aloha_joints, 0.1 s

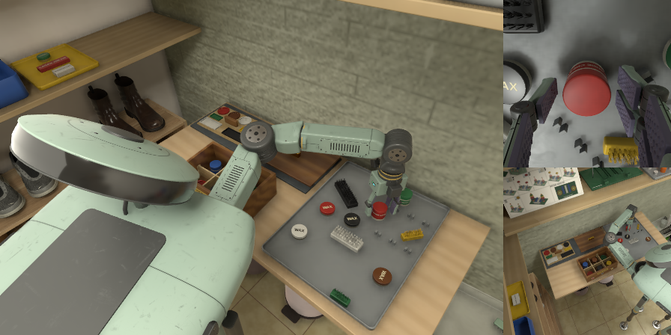R joints -3 108 89 86 72 93 -121, 640 -372 41, 0 1 -100, 60 -80 0, 60. Torso joints 593. Base. Camera -90 -350 864, 64 35 -69, 41 -91 -8
[-0.047, 1.878, 1.550, 1.505, 1.265, 1.616, -2.107, 0.50, 0.593, 0.000, 0.000, 0.000]

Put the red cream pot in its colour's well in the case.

[-0.047, 1.878, 1.549, 1.505, 1.265, 1.616, -2.107, 0.27, 0.593, 0.000, 0.000, 0.000]
